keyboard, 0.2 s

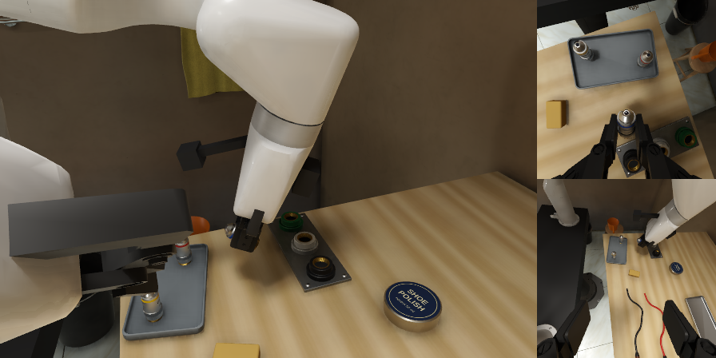R -108 120 132, 1 69 73, 98 -15 13, 89. L -39 311 436, -33 94 9, 7 -7 100, 23. Camera 409, -2 48 88, 100 4 0

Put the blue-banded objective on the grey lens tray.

L> a19 f1 s2 e1 j8 x23
